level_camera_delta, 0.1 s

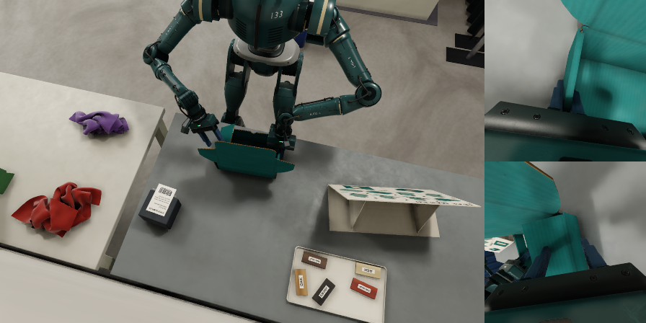R -125 1182 635, 43 79 -43, -82 54 17, 60. L 133 1259 590, -10 87 -49, -98 0 19, 9. Base. Camera 1289, -1 91 42, 100 1 0

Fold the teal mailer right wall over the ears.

R509504497498502502504 L500500500500500501491
